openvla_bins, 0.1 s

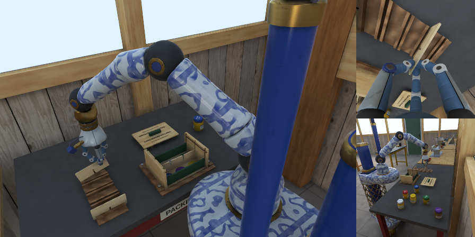R -289 154 878, 5 85 52, -54 -42 73, 0, tips 0 -10 146, 6 4 145, -5 4 145. Base. Camera 660, -5 -85 -52

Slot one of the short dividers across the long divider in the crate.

134 116 122 128 135 134 39 128 128 128 128 128 128 128 128 128 128 128 128
